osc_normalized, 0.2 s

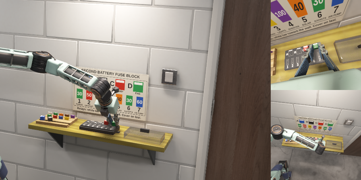R 294 -631 790, 65 -15 -75, -22 -97 0, 20. Base. Camera -1355 -839 1355, 97 6 -23, 8 -100 6

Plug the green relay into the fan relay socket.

[0.001, -0.001, -0.012, 0.000, 0.000, 0.000, 1.00, 0.000, 0.000, 0.000]
